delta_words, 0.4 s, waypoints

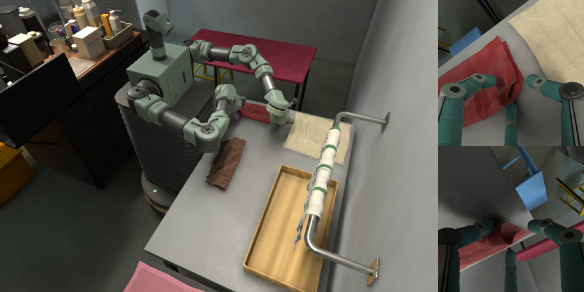R 52 952 1146, 24 82 52, -12 -51 85, 56, tips 0 -36 147, 31 18 147, -31 18 147. L 265 953 1049, 23 82 52, 90 2 -44, 50, tips 0 33 146, 28 -16 147, -29 -16 147. Base. Camera 1769, -3 73 68, 100 4 0

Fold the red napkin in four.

R left 29 up 22 near 38 tipnear 4 tipleft 2 open 1t500499500i500500500m501500500 L left 12 up 22 near 42 tipnear 4 tipleft 2 open 1t500500499i500500500m500500500 B500500500
